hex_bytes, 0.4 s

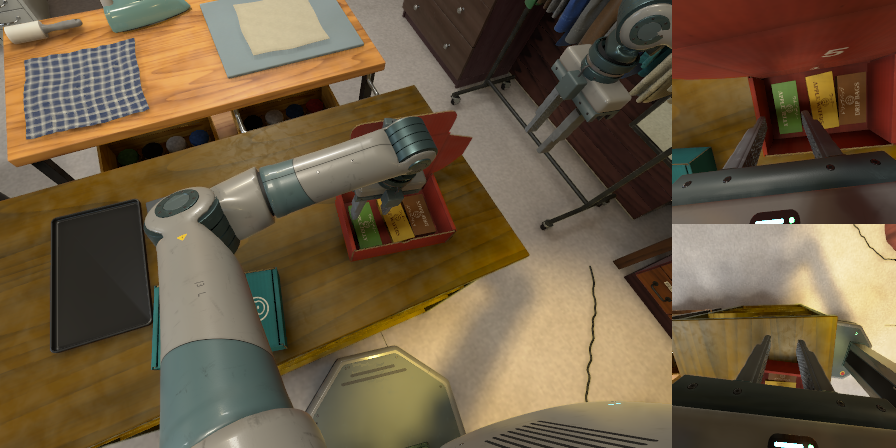R 451 540 461, 0 100 0, 22 0 -98, 44. L 112 675 349, -9 99 8, 97 7 22, 60. Base. Camera 781, 5 91 42, 100 -5 0

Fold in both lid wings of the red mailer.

59D70D7FA800800800A8986D67152567491FCF48D6800800800
